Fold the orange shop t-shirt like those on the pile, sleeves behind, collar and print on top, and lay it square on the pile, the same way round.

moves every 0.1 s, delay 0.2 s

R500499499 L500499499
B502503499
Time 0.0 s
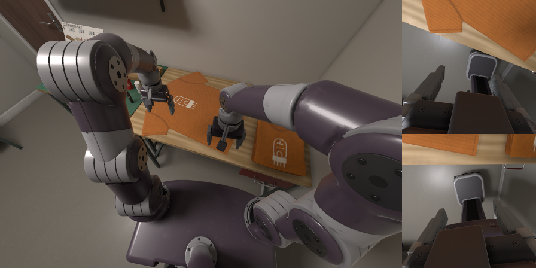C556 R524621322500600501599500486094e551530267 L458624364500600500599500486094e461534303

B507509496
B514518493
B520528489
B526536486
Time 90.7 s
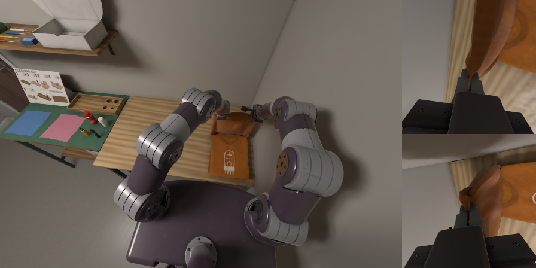C557 R582676399505582557492558419007e568580317 L532676404505582557492557419008e500580329

R497506482 L497506482
R497507482 L497507482
R497507483 L497507483
R497508483 L496508483
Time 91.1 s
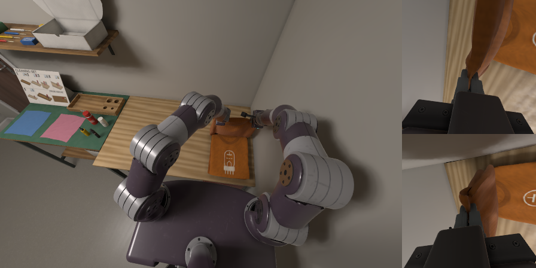C557 R582679392505582557492557419007e567583310 L531679397505582557492558419008e500581325

R498508483 L496509483
R498509483 L497510483
R497510484 L497510483
R497510484 L497510484e501503496
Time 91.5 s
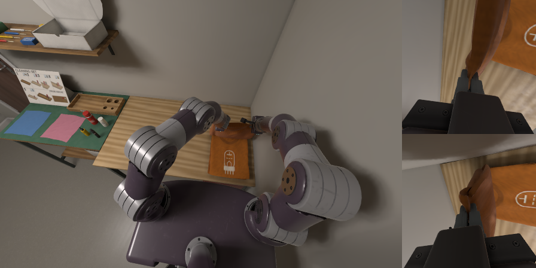C557 R581683385505582557492557418007e566586304 L530683390505582557492558419008e500583321

R497510485e499505493 L497511484e501505495
R498511485e501500501 L497511485
R498511486e502498503 L497511486
R498510487e502500503 L498510487
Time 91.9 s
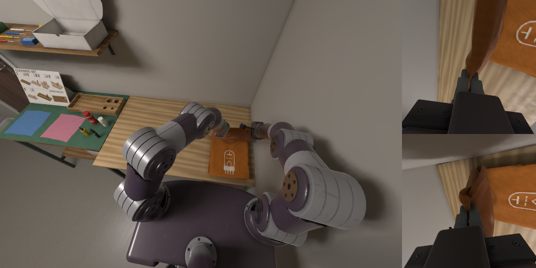C557 R580688379505582557492557418007e565588301 L530687384505582557492558419008e500585318

R499509488e501501502 L498510488
R499507491e501501502 L498507490
R499504494e500502501 L498504493
R499501496e500501500
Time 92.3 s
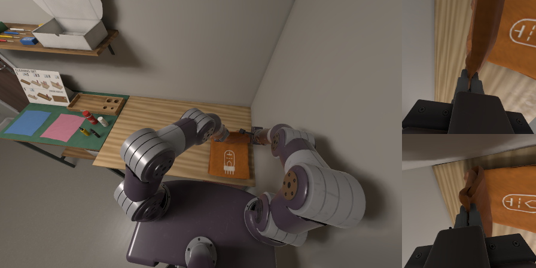C557 R580692375505582557492557418007e566588302 L529691380506582557492558419008e500588316

R499500498e500500500
Re500500501
L499500499
hold
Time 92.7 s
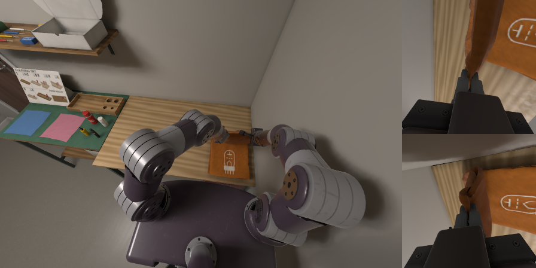C556 R580692374505582557492557418007e566588302 L529691379506582557492558419008e500588315

hold
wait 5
R499500497 L499500498
R498501496 L498501496
R498503494 L498504494
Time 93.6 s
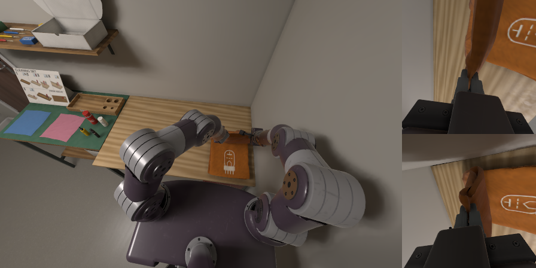C557 R580692374505582557492557418007e566588302 L529692379506582557492558419008e500588315

R498505493 L498506492499500500500
R498508490 L498508490
R498510489499501500500 L497510489
R498511487 L497511487499500500500
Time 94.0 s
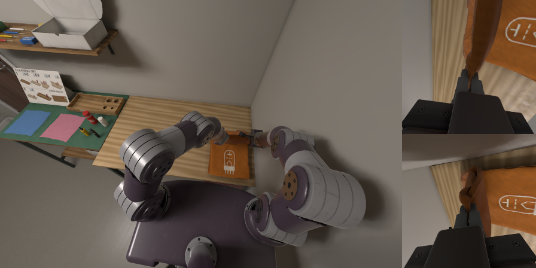C556 R580694372505582557492557418007e566590301 L529694377506582557492557418008e500589314

R497511487499500500500 L497512486
R497512486e503502506 L497512486499501500500
R498513485499500500500e503502508 L497513486499501501500
R498513486e503503507 L497513486
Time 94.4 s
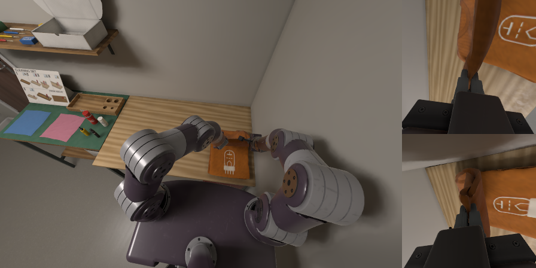C556 R579700367505583555492556417007e567591302 L528699372505583556492556417008e500593312

R498513486499500500500e502505506 L497513487499500500500
R498512487499500500500e502504506 L497512486498500500500
R497512486498500500500e503506505 L497512486e502504499
R497512486e502507503 L497513486499500500500
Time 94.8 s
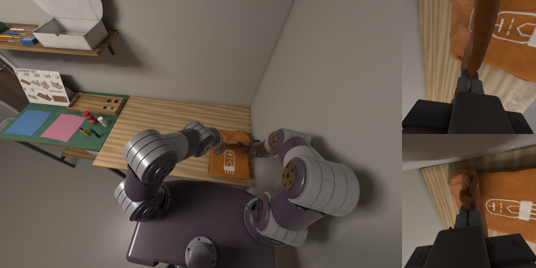C557 R578706362505584554492554417007e568593305 L528705367505584554492555417008e500597310

R497513486499500500500 L498513486499500500500
R498513486499500500500 L497513486498500500500
R498512486499500500500 L497512487
R497512487499500500500 L497513487499500500500
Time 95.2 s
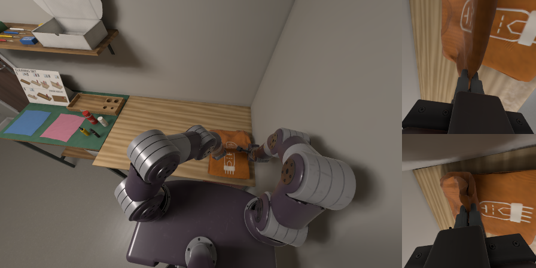C556 R578711356505585553492553415007e569596306 L527711361505585553492553416008e502600309

R497513487498500500500 L497513486499500500500
R498513487 L497513487498501500500
R498513487499500501500 L497513487
R498513487499500501500 L497514487498500500500
